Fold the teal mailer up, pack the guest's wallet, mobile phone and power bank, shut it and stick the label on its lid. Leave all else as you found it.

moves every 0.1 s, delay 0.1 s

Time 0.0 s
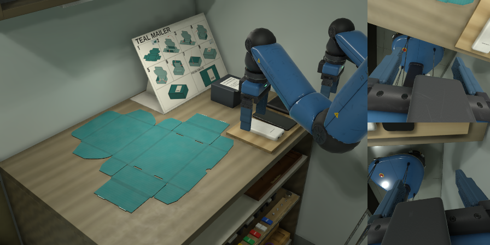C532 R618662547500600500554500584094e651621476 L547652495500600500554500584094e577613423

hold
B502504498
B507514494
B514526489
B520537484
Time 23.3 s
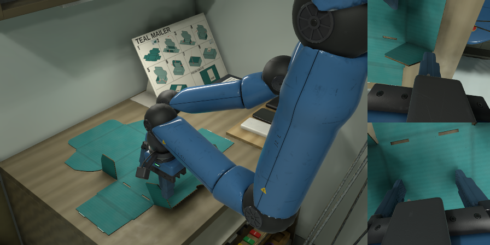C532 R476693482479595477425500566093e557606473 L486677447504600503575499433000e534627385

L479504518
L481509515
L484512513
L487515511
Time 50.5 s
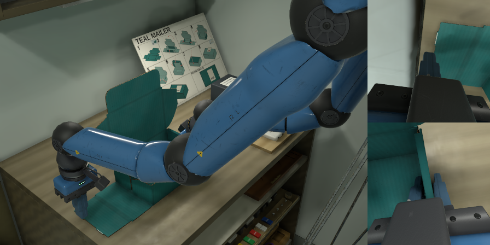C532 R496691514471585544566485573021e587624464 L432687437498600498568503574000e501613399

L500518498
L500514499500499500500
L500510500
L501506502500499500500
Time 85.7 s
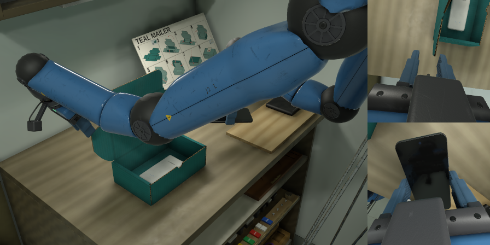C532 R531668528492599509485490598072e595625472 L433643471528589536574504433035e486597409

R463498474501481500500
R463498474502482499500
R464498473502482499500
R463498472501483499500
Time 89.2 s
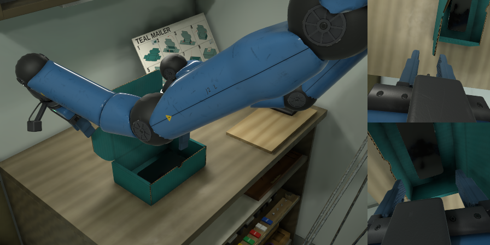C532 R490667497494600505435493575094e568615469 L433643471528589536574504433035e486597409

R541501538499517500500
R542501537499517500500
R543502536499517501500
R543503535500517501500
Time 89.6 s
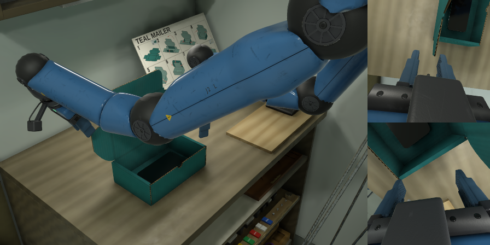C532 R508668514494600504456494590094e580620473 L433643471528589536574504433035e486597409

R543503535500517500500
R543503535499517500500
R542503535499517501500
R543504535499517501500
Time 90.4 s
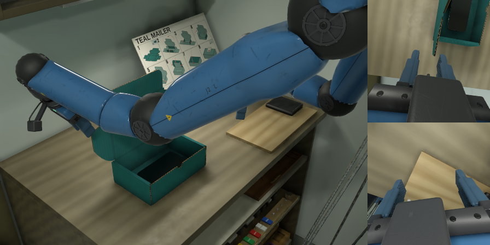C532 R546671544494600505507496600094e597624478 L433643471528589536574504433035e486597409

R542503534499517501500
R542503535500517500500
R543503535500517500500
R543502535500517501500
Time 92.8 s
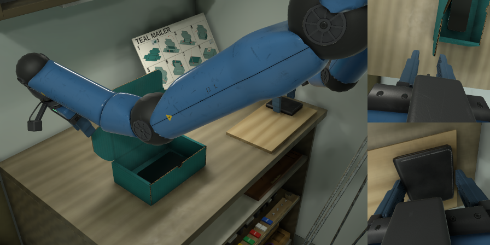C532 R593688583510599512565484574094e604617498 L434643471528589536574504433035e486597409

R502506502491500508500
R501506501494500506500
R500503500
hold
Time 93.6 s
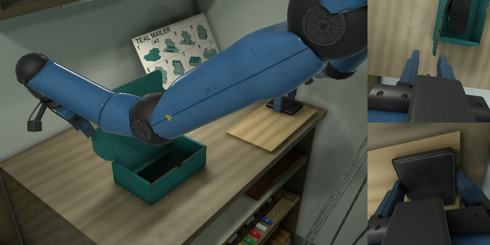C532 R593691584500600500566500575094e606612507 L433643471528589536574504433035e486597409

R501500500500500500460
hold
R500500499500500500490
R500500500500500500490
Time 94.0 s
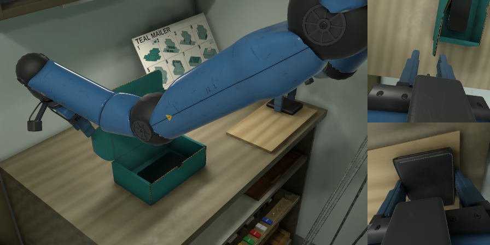C532 R593691584500600500566500575087e606612507 L433643471528589536574504433035e486597409

R500497500500500500490
R499481499502500502490
R497464498503500504500
R491457492504500505500
R482458484504500505500
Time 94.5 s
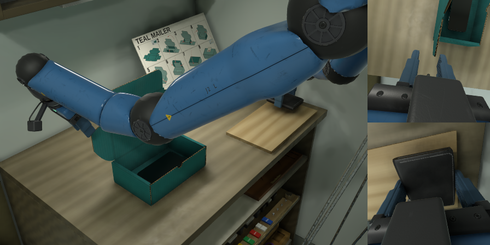C532 R593683583497600503566500575087e607615503 L433643471528589536574504433035e486597409

R471471475503499504500
R463485469
R459494467
R459497468
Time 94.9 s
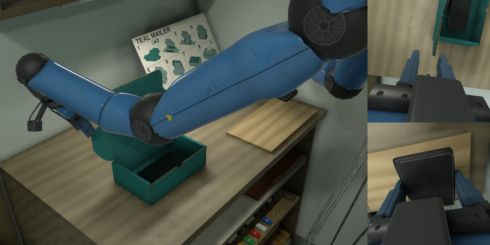C532 R581670573492599508565499576087e605621492 L434643471528589536574504433035e486597409

R460498467
R460498466500500501500
R460498466
R460498466
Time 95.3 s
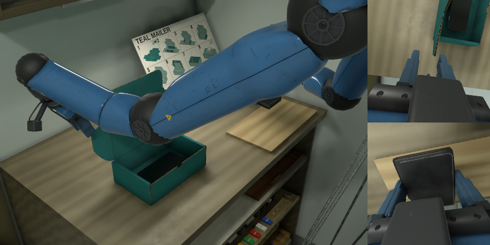C532 R563669559492599508565499576087e602623483 L433643471528589536574504433035e486597409

R459498466500500501500
R459498467
R459498467
R460498466
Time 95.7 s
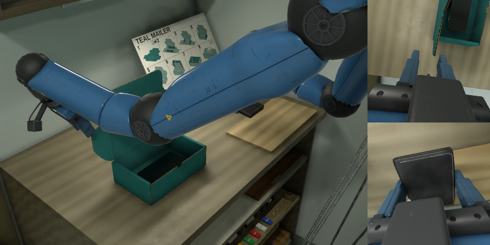C532 R545668544491599509566499575087e598625476 L433643471528589536574504433035e486597409

R460498466500500501500
R461498467
R460498467
R459498467
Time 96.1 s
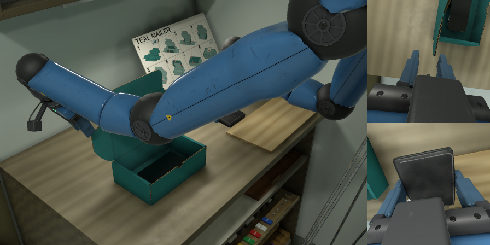C532 R528668529491599509566499575087e593624473 L433643471528589536574504433035e486597409

R460499467500500501500
R461498467
R461498467
R460499466499499500500
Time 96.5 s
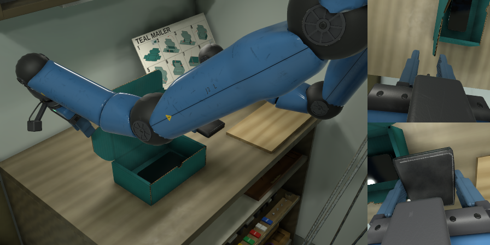C532 R510668515490599509566499575087e585622471 L433643471528589536574504433035e486597409

R460500466498499498500
R460500466498500498500
R461502466498500498500
R464506468497500498500
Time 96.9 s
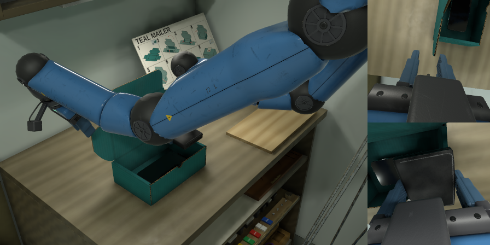C532 R492668500493599507565499576087e572617470 L433643471528589536574504433035e486597409

R474520477497500497500
R485534487497500497500
R495535495497500498500
R499527499497500498500
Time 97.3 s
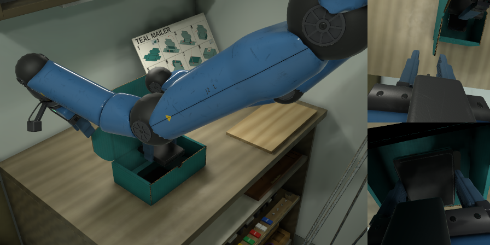C532 R480677489498600503566499576087e559608469 L433643471528589536574504433035e486597409

R501520501
R501513501499500500500
R501506500
R500501500
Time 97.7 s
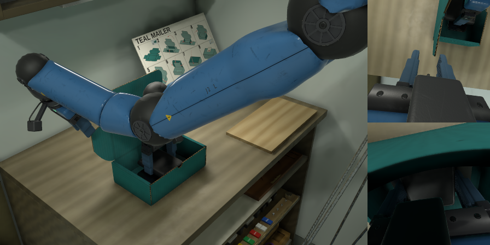C532 R480687489500600500566500576087e554604470 L433643471528589536574504433035e486597409

hold
hold
R500501500500500500510
hold
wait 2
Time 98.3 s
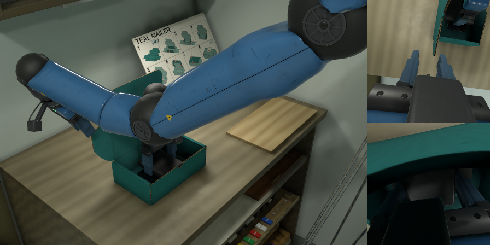C532 R480687489500600501566500576087e554604470 L434643471528589536574504433035e486597409

hold
hold
R500488500500500501500
R500468500502500502500
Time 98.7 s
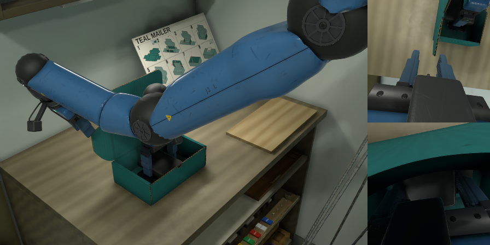C532 R480687489500600500566500576094e554604470 L433643471528589536574504433035e486597409

R503458503503499504460
R507459507503496505460
R511467512503492505460
R513479515502487506500
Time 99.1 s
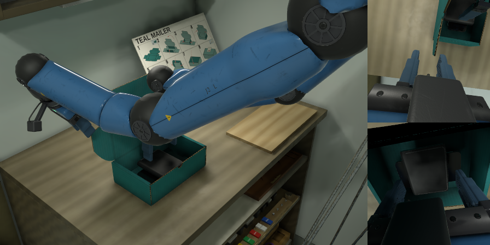C532 R481672490494600504563501577094e562611469 L433643471528589536574504433035e486597409

R515489517502484506460
R516493519502484506467
R517493520501484506500
R517493520501483507500
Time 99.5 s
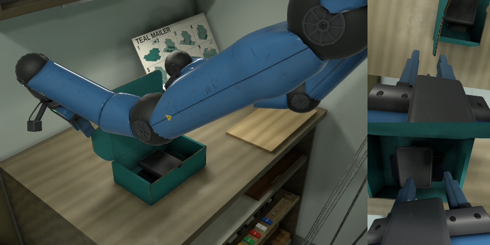C532 R487665498484599504545503589054e572617470 L433643471528589536574504433035e486597409

R517494520502483507500
R517495520502484506500
R518494520501484506500
R518494520501484507500
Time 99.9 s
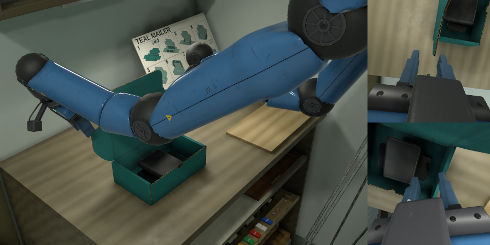C532 R495662506473596501520505598035e581621472 L433643471528589536574504433035e486597409

R517494520502484507500
R517494520502483506500
R517494520501483506500
R515493520501484507500
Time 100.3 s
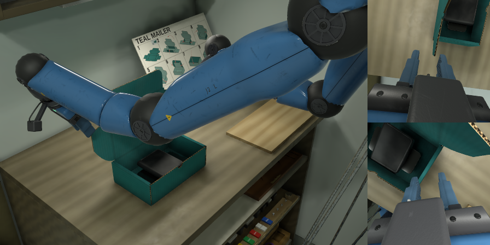C532 R502660515464593495494503600035e588623474 L433643471528589536574504433035e486597409

R512493519502484507500
R509492518502484506500
R504490516502484506500
R500488515501483507500
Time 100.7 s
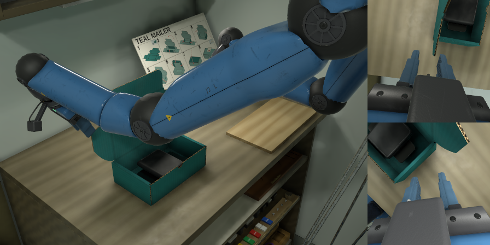C532 R508656524457589487470499595035e590622478 L433643471528589536574504433035e486597409

R496487514501483507500
R491486513502484506500
R487485512502484506500
R484484511501484507500
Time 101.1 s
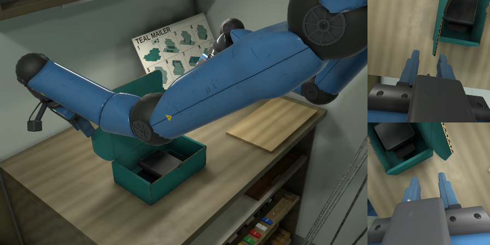C532 R505650531452585476444492583035e585617488 L433643471528589536574504433035e486597409

R482483510501484507500
R482483510502484506500
R486487508501488505500
R493493503500494503500
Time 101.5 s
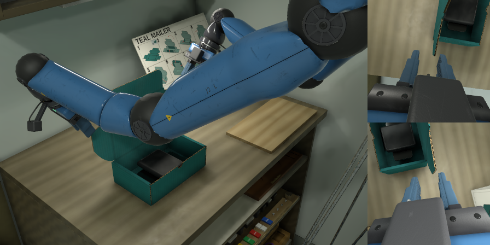C532 R498644535451581467429485568035e579611495 L433643471528589536574504433035e486597409

R499498500
hold
hold
hold
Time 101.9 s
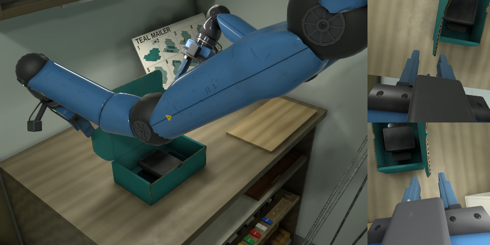C532 R497642536451580464425483564035e577609498 L433643471528589536574504433035e486597409

R493510497496500495500 L509510500501499501500
R487520493492501490464 L517521501501499501465
R486523489492501490500 L517526504498499497500
R489521488494500492500 L511524507495500494500
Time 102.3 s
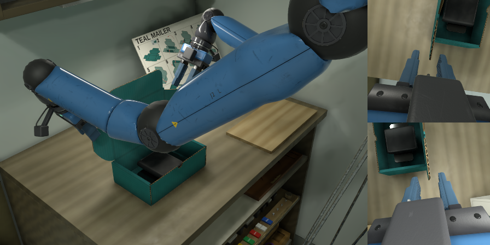C532 R494647534457581459425493565035e573606500 L437647471527589537575505434035e489601407

R494513492497500495500 L506515505496500496500
R498504497499501499500 L502504502499499499500
R502499498500507500500 L503499498500493500500
R505499496500513500500 L505499496500487500500
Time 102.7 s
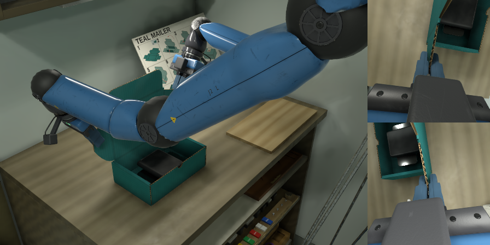C532 R491653531463581455425503566006e569602501 L440654473532589533575497434007e489599410

R506499494501517500500 L507499495500483501500
R506499493501518500500 L507499496499482501500
R505499493500518500500 L508498497499482500500
R504500493500518500500 L508499498500482500500
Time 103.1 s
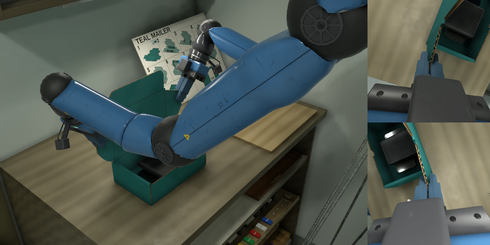C532 R493653529454582465443502582006e577611493 L442654471522589539589498454006e496608405

R503500492500518500500 L508500499500482500500
R502500491500519500500 L508499499499482500500
R501499491500518500500 L509499499499482500500
R501499491500518499500 L509499500500482501500
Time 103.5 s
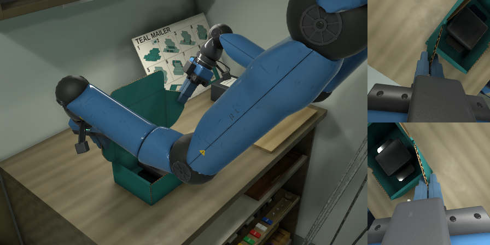C532 R494653526446582480468502595006e584618484 L445654470511590543598498481006e504614400

R501499490501518499500 L509499501500482501500
R500500490501518500500 L509499502500482500500
R499500491500518500500 L509499503500482500500
R499499491500518500500 L508499503500482500500
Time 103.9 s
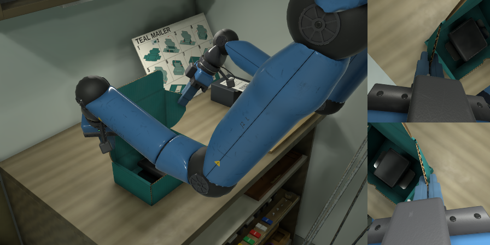C532 R495653523443582496496501600006e589623476 L449654470498590544600498509006e513619397

R498500491501518500500 L508499503500482500500
R498500492501518500500 L508499503500482500500
R497500492500518500500 L508499504500482500500
R497500492500518500500 L507499505499482501500
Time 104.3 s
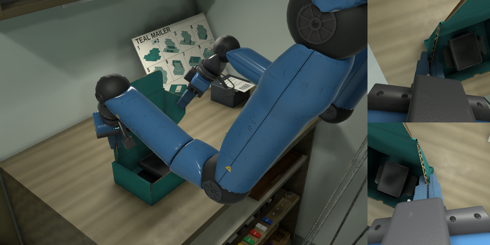C532 R495652519445582513524501597006e592625470 L452654471485590541593499537006e519622396

R496500492501518500500 L507499505499482501500
R496500492501518500500 L507499505500482501500
R498502490503517503500 L509501503503483503500
R501504489505516506500 L511503501506485506500
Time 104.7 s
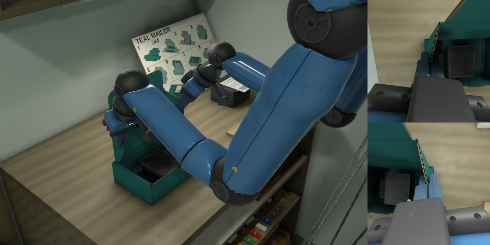C532 R493652516451581531553500585006e593626465 L455654472472590534577500564006e525623395

R503506488507514509500 L512505498509487508500
R505508488508511511500 L512506497510489510500
R506510489510508513500 L512508496511492511500
R507512491511505514500 L511510495512495512500
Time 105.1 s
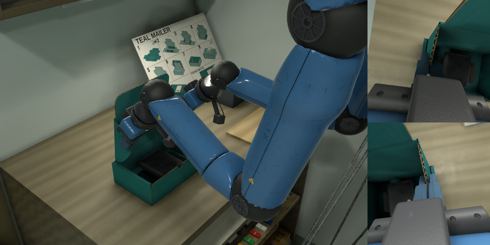C532 R495655511448571547567500574006e600627460 L459656471456581538564500577006e533626388

R508514492511502514500 L510512494513497513500
R508515493512501513500 L509513494512499514500
R507516493512500513500 L508514494511500514500
R506516494512500513500 L507514495511500513500
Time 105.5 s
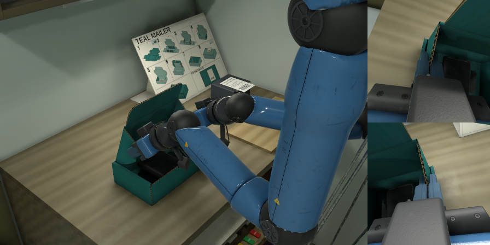C532 R498659508438549561571503570006e613628456 L463660469438562549560497580006e544628374

R505516495511500512500 L505514496511501513500
R504516496510499511500 L504513496510501512500
R502512497507499508500 L504510498507501508500
R500507498 L503505500
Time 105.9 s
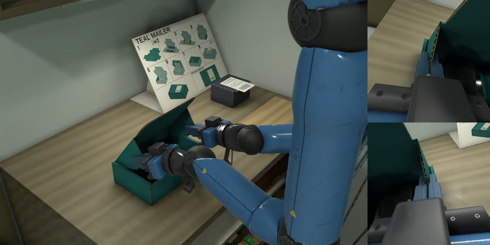C532 R501665505430525567570504571006e618628455 L465666466428539558561495579006e549628366

hold
L501501501
hold
hold
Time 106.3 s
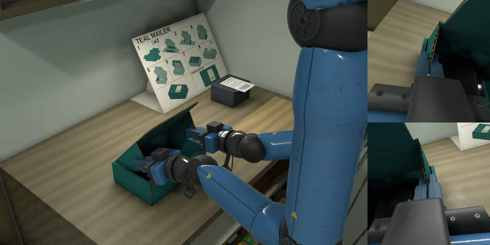C532 R501666504429521568570505572006e618628455 L466667466428536559562495579006e549628365

L500501501499500500514
L500501500499501500500
L500500500
L502499498498502501500
L506497494
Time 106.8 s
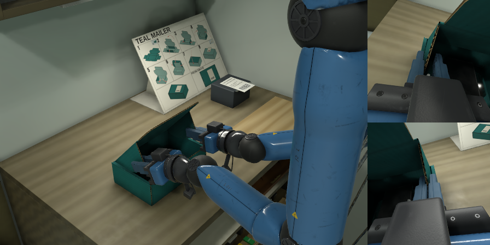C532 R501666504429521567570505572006e618628455 L467667466428536560563497577020e550628365

L517491483
L525485474499501500537
L516485473495504501500
L502488477492507503500
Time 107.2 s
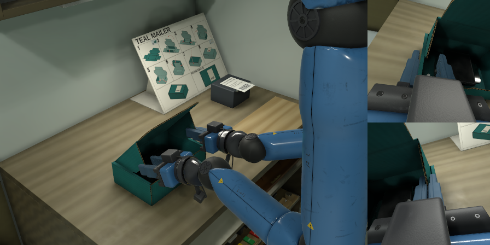C532 R501666505429521567570505572006e618628455 L474662458429537560565499576042e555626356

L494489481490508504500
L491488483489508503500
L491487485489509503500
L490484490488510504500
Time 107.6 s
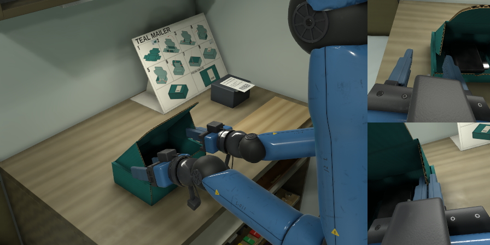C532 R501666505429521568570505572006e618628455 L472657449435543563573513567057e562625353

L489479496487512505500
L488474502486513504500
L488472507486512504500
L488471510486511505500
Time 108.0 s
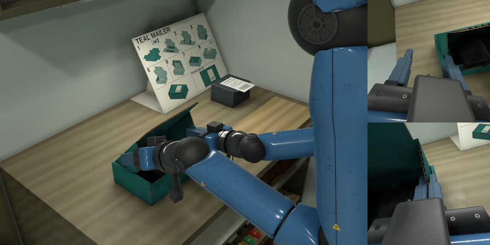C532 R501666505429521568570505572006e618628455 L467647448444552564582529549057e562626358

L487471511485512505500
L489473512485512504500
L491475512486511504500
L495479514486511504500
